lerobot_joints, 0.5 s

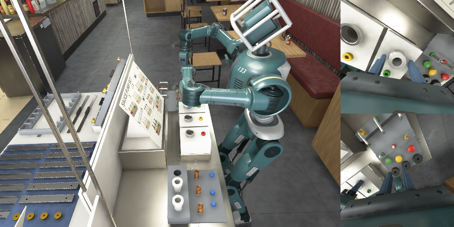R joints 118 74 -103 120 104 -98 67, 363 -319 262, 0 0 -100, -34 -94 0, 27. L joints 96 2 -98 95 -85 82 -70, 365 -80 157, 0 0 -100, 30 -96 0, 60. Torso joints 423. Base. Camera 418 992 913, 4 -79 -61, -100 0 -6
{"right_j1.pos": 117.7, "right_j2.pos": 73.7, "right_j3.pos": -103.0, "right_j4.pos": 120.2, "right_j5.pos": 103.7, "right_j6.pos": -98.0, "right_j7.pos": 66.6, "right_grip.pos": 25, "left_j1.pos": 95.8, "left_j2.pos": 1.5, "left_j3.pos": -98.0, "left_j4.pos": 95.1, "left_j5.pos": -85.1, "left_j6.pos": 81.7, "left_j7.pos": -69.9, "left_grip.pos": 55, "t1.pos": 423.4, "forward.pos": 0.0, "left.pos": 0.0, "turn_left.pos": 0.0}

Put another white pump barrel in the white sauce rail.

{"right_j1.pos": 117.8, "right_j2.pos": 73.7, "right_j3.pos": -103.0, "right_j4.pos": 120.2, "right_j5.pos": 103.7, "right_j6.pos": -98.1, "right_j7.pos": 66.6, "right_grip.pos": 25, "left_j1.pos": 96.8, "left_j2.pos": 1.8, "left_j3.pos": -96.8, "left_j4.pos": 95.3, "left_j5.pos": -84.0, "left_j6.pos": 82.8, "left_j7.pos": -70.1, "left_grip.pos": 55, "t1.pos": 423.6, "forward.pos": 0.0, "left.pos": 0.1, "turn_left.pos": 0.0}
